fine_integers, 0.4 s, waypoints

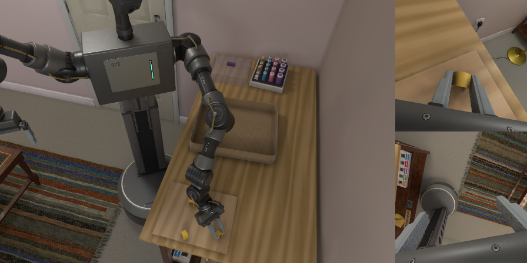R 432 -427 471, 0 0 -100, 0 -100 0, 110. L 740 192 37, 62 24 -75, 36 -93 0, 27. Base. Camera 1153 -29 1194, -63 19 -75, 29 96 1
43176,-42720,47103,31390,37,-6,11000,73974,19246,3730,-27730,-5117,-10594,2735,0,0,0

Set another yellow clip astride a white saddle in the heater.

43188,-42722,47099,31384,37,-3,11000,72273,23859,11898,-26694,-7319,-10278,2138,-5,-22,0
